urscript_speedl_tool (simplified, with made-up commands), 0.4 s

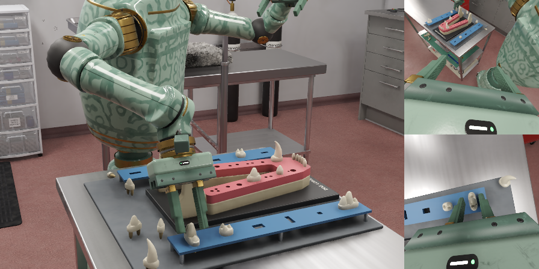R -16 465 870, 20 86 -46, -92 0 -40, 32. L 230 189 1705, -42 54 -73, -84 8 54, 110. Base. Camera 531, 0 32 95, 100 -1 0

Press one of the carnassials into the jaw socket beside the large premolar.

right: speedl(in_tool([-0.017, 0.001, 0.032, 0.00, 0.00, 0.00]), a=5)
right: rq_move(180)
left: speedl(in_tool([0.000, 0.000, 0.000, 0.00, 0.00, 0.00]), a=5)
left: rq_move(0)
set_base([0.000, 0.000, 0.000])
